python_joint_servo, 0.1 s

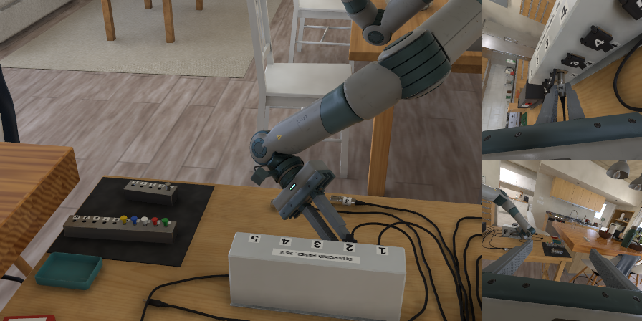R joints 31 27 -3 124 -88 69 -30, 566 -105 376, 32 95 -7, 94 -31 14, 128. L joints 81 66 -121 83 65 -111 -87, 366 732 65, -64 64 -43, 58 2 -82, 17. Torso joints 742. Camera 371 1614 761, 18 -85 -50, -98 -19 -3
right.servo_j([0.543, 0.475, -0.045, 2.160, -1.529, 1.202, -0.523])
right.gripper.move(0.128)
left.servo_j([1.417, 1.147, -2.105, 1.452, 1.137, -1.932, -1.516])
left.gripper.move(0.017)
torso.move(0.742)

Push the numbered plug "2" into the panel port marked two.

right.servo_j([0.543, 0.475, -0.046, 2.161, -1.530, 1.201, -0.522])
left.servo_j([1.419, 1.151, -2.108, 1.453, 1.129, -1.936, -1.517])
left.gripper.move(0.000)
